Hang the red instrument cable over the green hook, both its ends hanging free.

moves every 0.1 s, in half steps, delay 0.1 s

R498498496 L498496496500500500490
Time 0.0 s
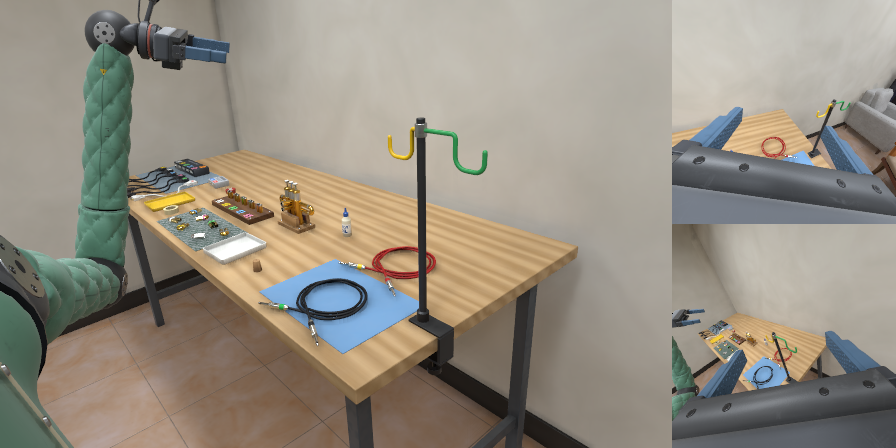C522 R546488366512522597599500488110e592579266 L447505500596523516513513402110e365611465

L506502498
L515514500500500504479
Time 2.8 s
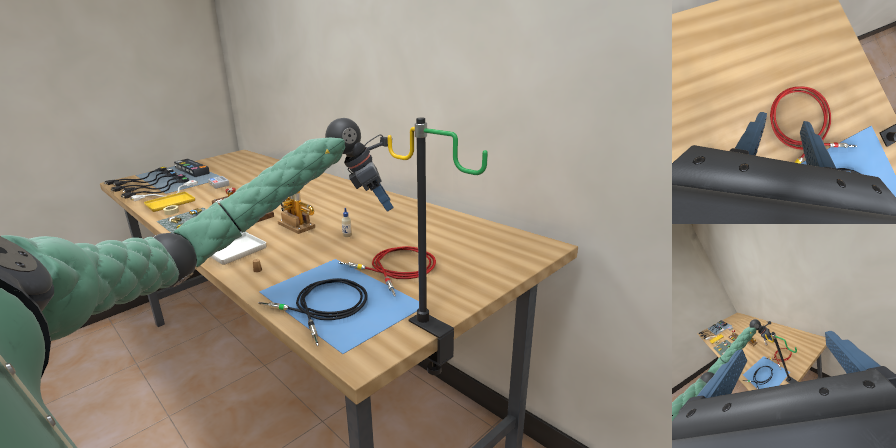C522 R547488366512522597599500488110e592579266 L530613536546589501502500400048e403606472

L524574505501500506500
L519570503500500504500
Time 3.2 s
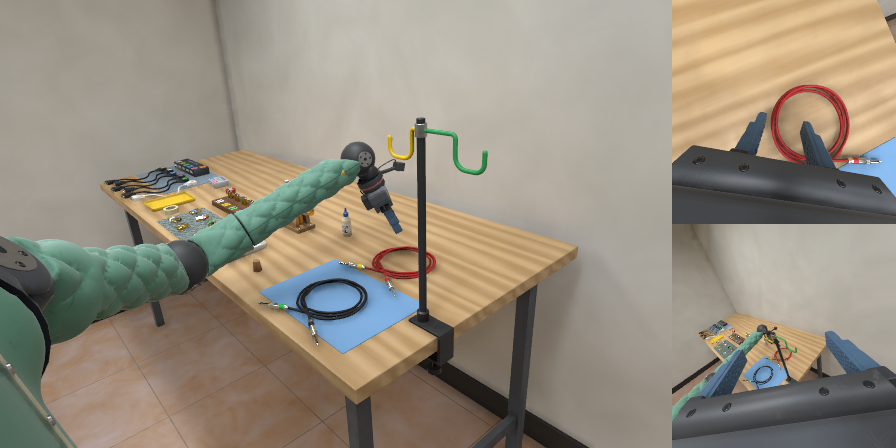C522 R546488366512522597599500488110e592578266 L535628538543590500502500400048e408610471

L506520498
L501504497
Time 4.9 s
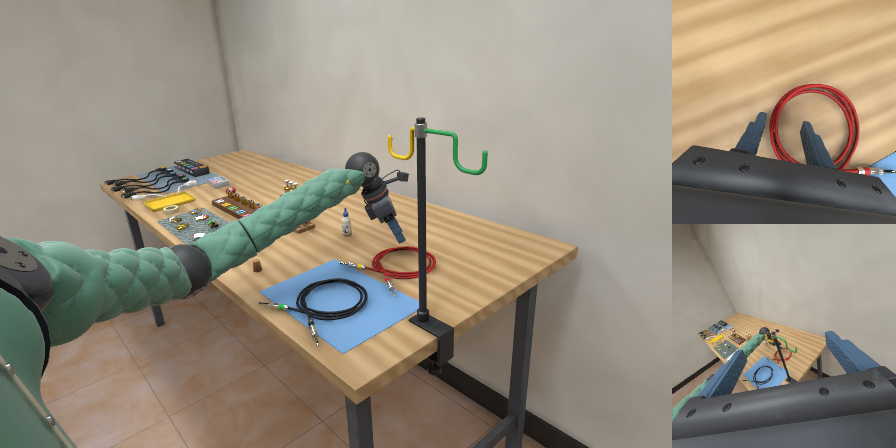C522 R546488366512522597599500488110e592579266 L536633538542591501502500400048e410612469

L504506500
L504506500
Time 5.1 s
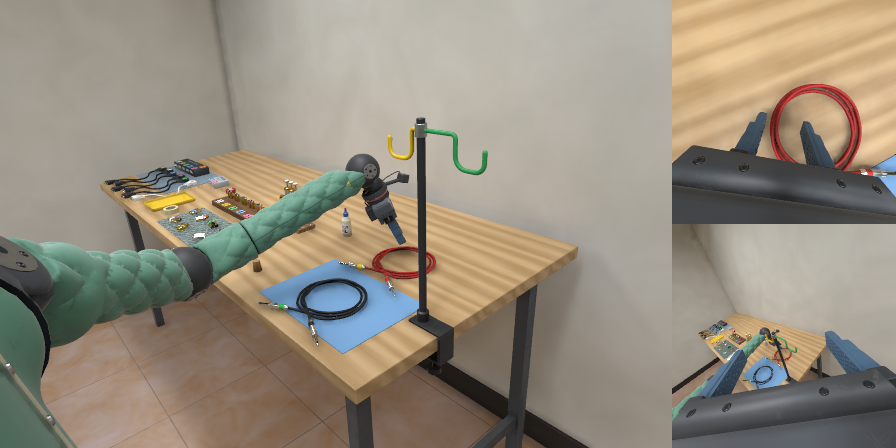C522 R546488366512522597599500488110e592579266 L536634538542591501502500400048e410612469

L502506499
L502506499
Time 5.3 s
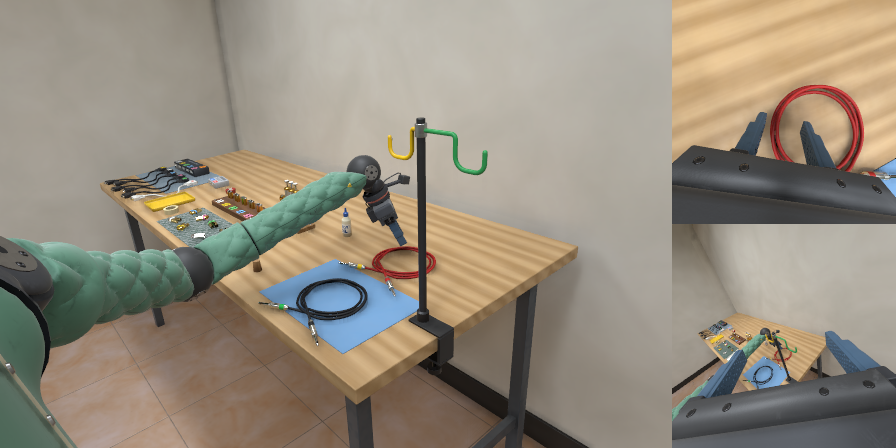C522 R546488366512522597599500488110e592579266 L537635538542591501502500400048e410612469

L502506499
L504506498
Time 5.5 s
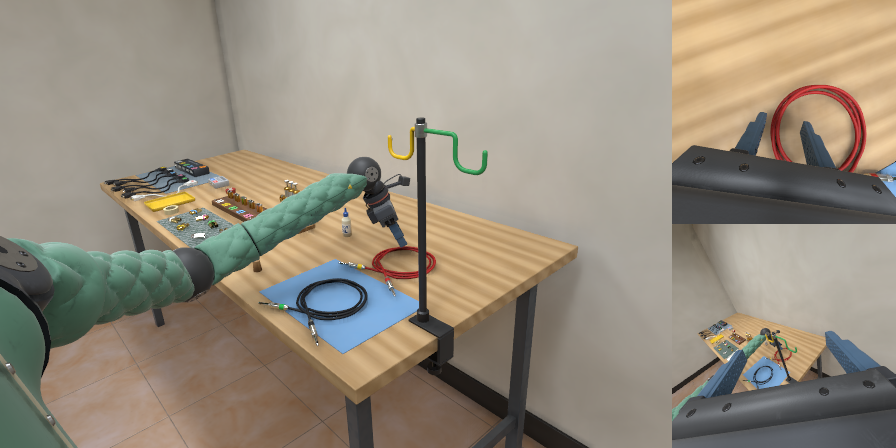C522 R546488366512522597599500488110e592579266 L537636539543591501502500400048e411613469

L502506499
L502506499
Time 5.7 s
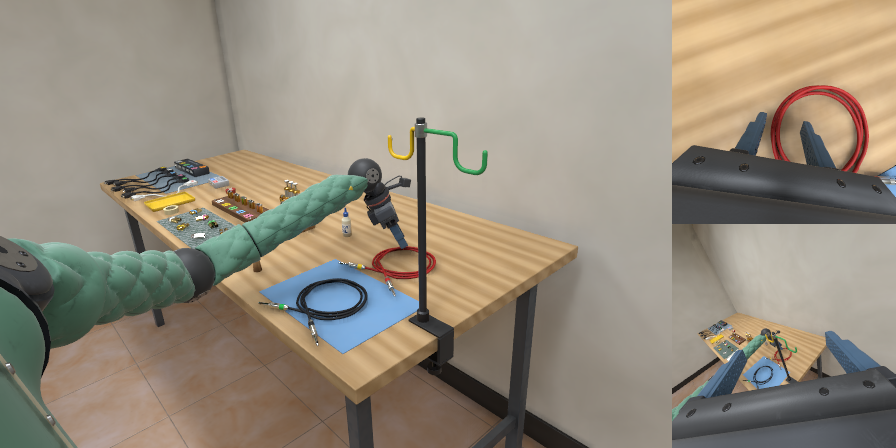C522 R546488366512522597599500488110e592579266 L538637539543590501502500400048e411613469

L503506501
L502508499
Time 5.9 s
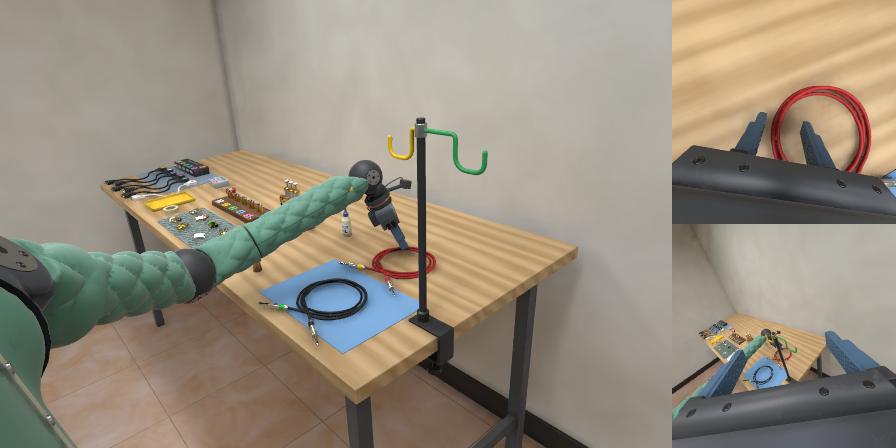C522 R546488366512522597599500488110e592578266 L538638539543590501502500400048e412613469

L502508499
L501508497
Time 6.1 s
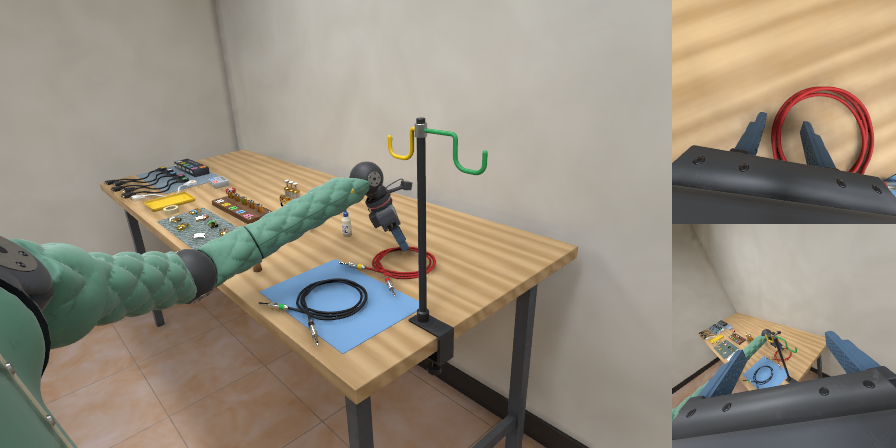C522 R546488366512522597599500488110e592578266 L538640539542591501502500400048e412614468

L501506497
L501506497
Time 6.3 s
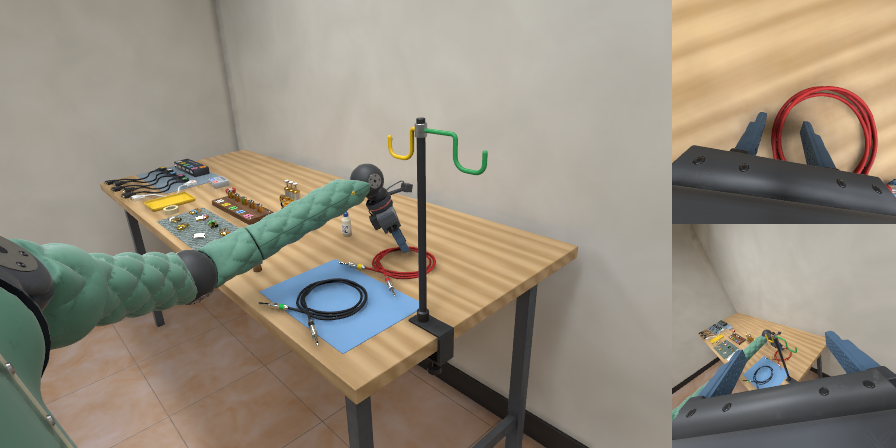C522 R546488366512522597599500488110e592578266 L539641539542591501502500400048e412614468

L501506497
L501506497
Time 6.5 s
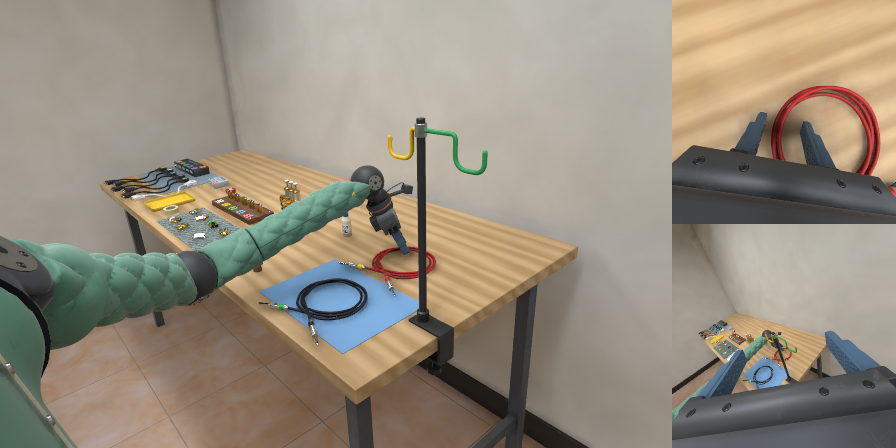C522 R546488366512522597599500488110e592578266 L539642539543591501502500400048e412614468

L499506498
L499506498
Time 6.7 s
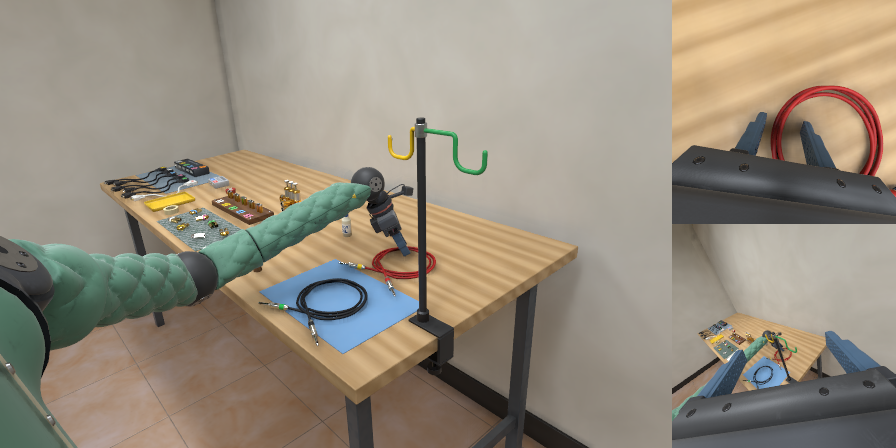C522 R546488366512522597599500488110e592578266 L539643539543590501502500400048e412615468

L498496496
hold
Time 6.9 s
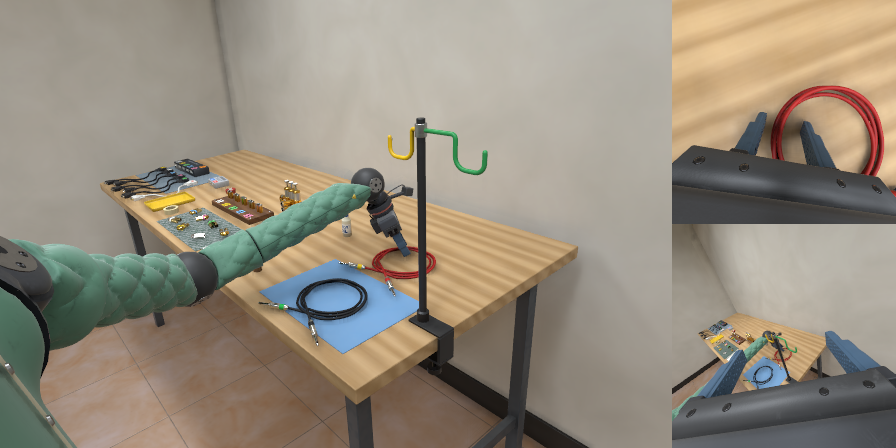C522 R546488366512522597599500488110e592579266 L539643539543590501502500400048e412615468

L499496498
hold
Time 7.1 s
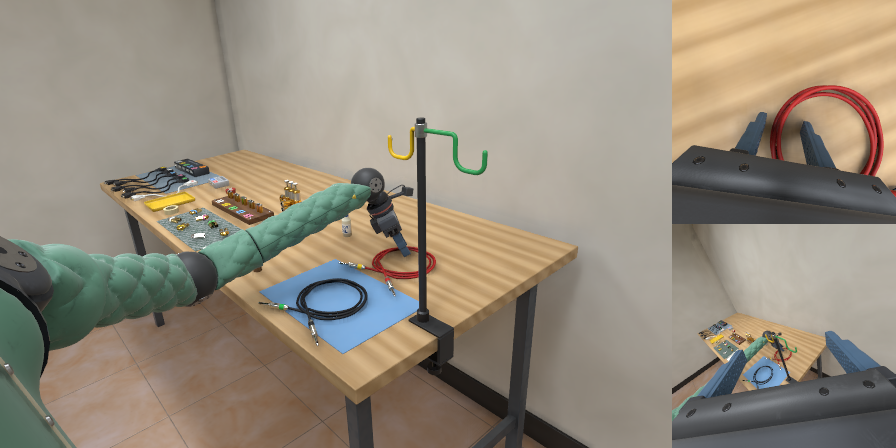C522 R546488366512522597599500488110e592579267 L539643539543590501502500400048e412615468

hold
hold
L499496498500500500460
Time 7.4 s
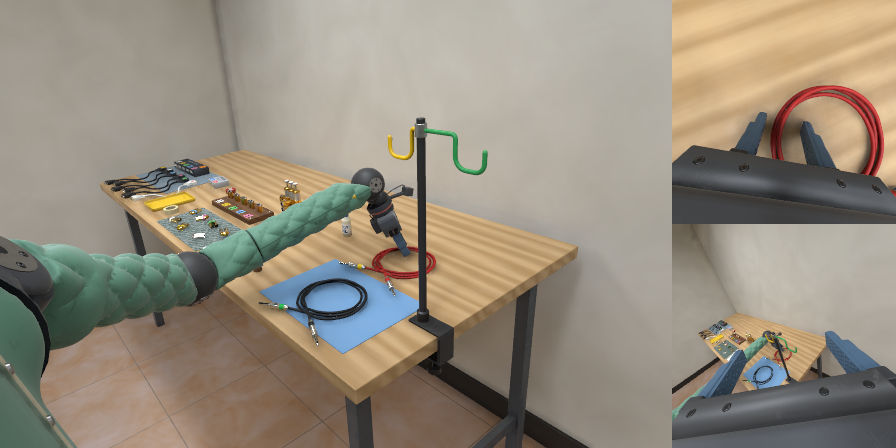C522 R546488366512522597599500488110e592579266 L539643539543590501502500400048e412614468

L499496498500500500460
L499496498500500500460
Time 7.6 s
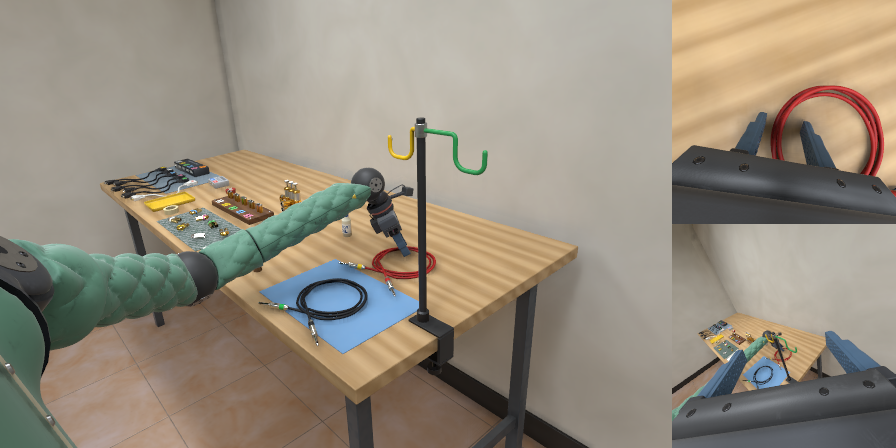C522 R546488366512522597599500488110e592578266 L539643539542591501502500400031e412614468

L499496498500500500468
L498496496
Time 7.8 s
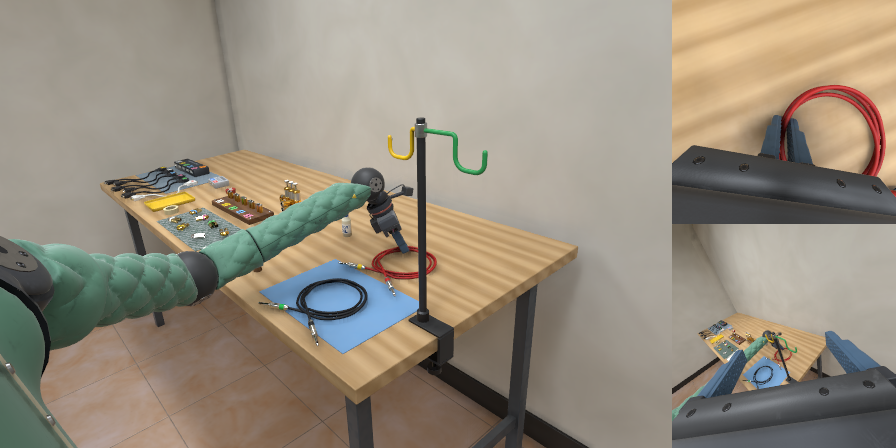C522 R546488366512522597599500488110e592578266 L539643539542591501502500400006e413614468

hold
hold
hold
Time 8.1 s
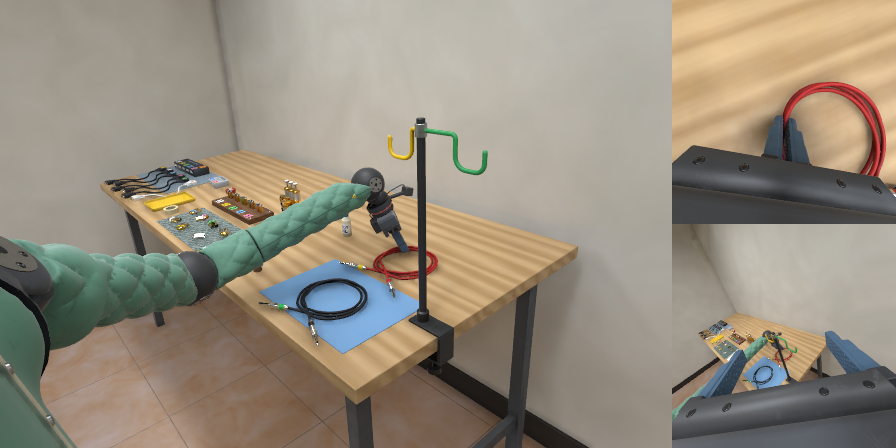C522 R546488366512522597599500488110e592579266 L539643539543590501502500400006e412614468

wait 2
L500482496
L502468490
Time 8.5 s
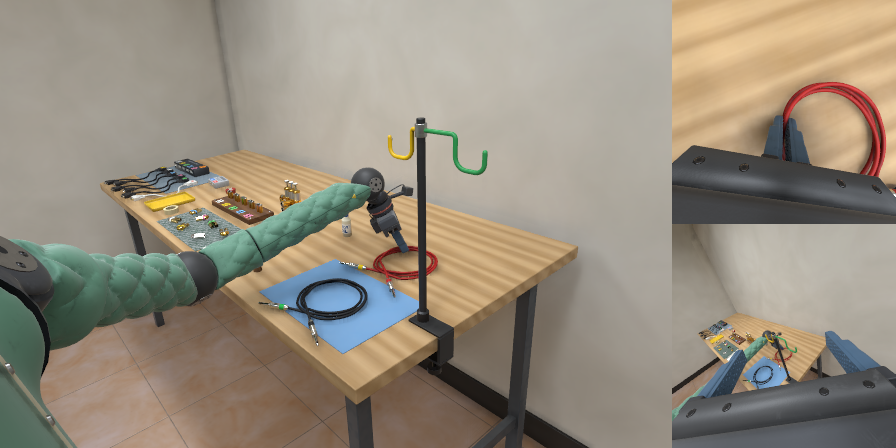C522 R546488366512522597599500488110e592579266 L539642539542591501502500400006e412614468

L505450487
L506438484
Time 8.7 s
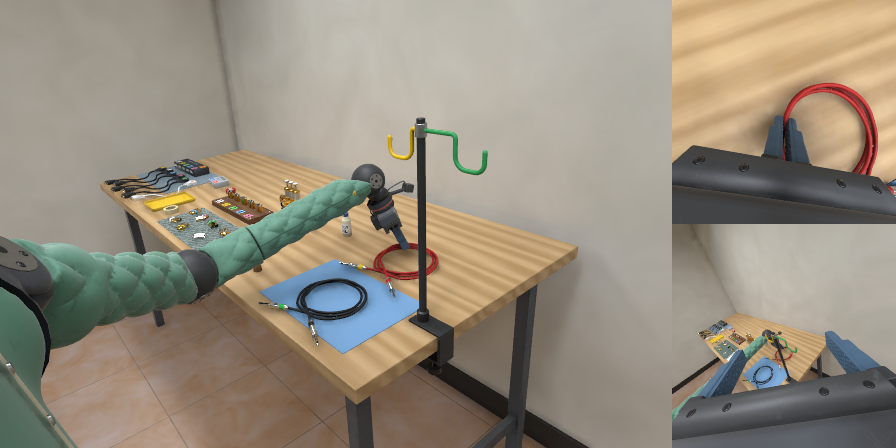C522 R546488366512522597599500488110e592579266 L540638538542591501502500400006e413613469

L506428484
L508424483
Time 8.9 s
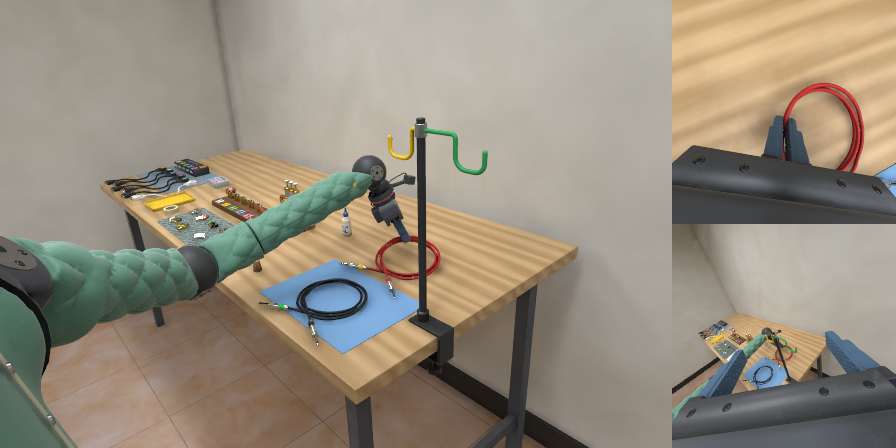C522 R546488366512522597599500488110e592578266 L541631537542591501502500400006e413610470

L507418482e533480506
L509418481e535480505
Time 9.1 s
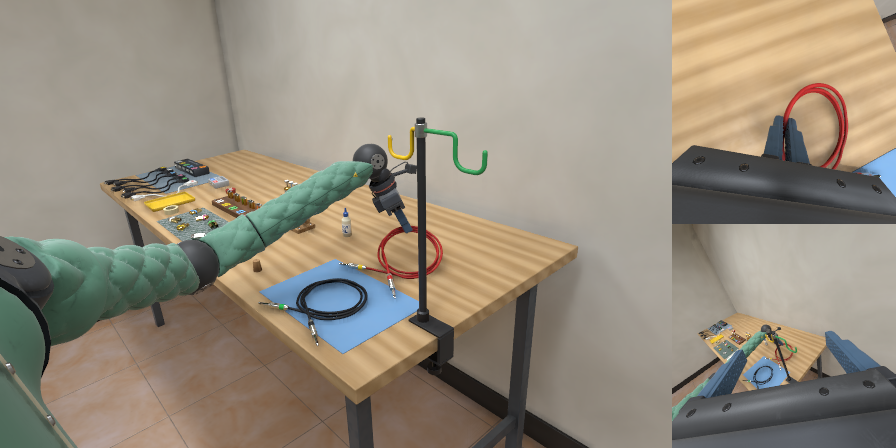C522 R546488366512522597599500488110e592578266 L542623535542591501502500400006e414608471

L511408480e537474506
L510404483e538468508
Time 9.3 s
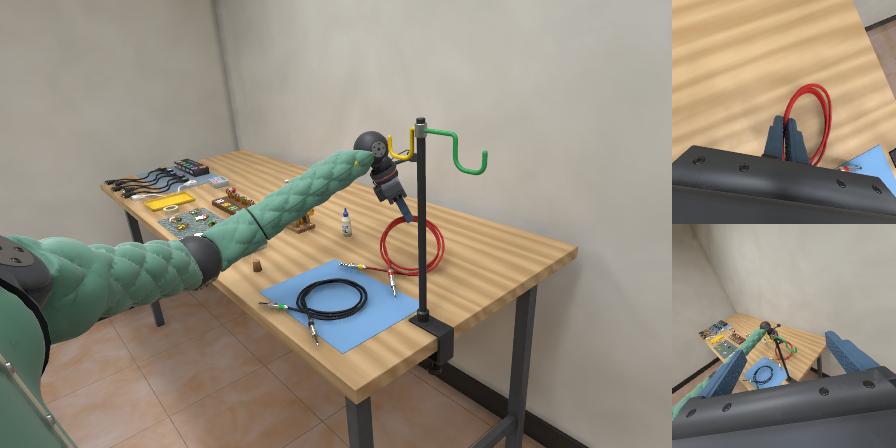C522 R546488366512522597599500488110e592578266 L543614533542591501502500400006e416605472

L512396482e543464508
L512392482e547462508
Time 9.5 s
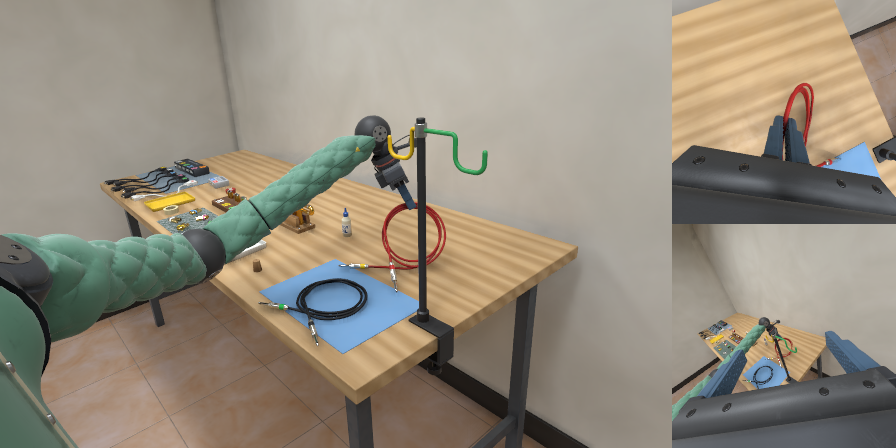C522 R546488366512522597599500488110e592578266 L544604532542591501502500400006e419602473

L514386481e551458507
L514388481e553456506
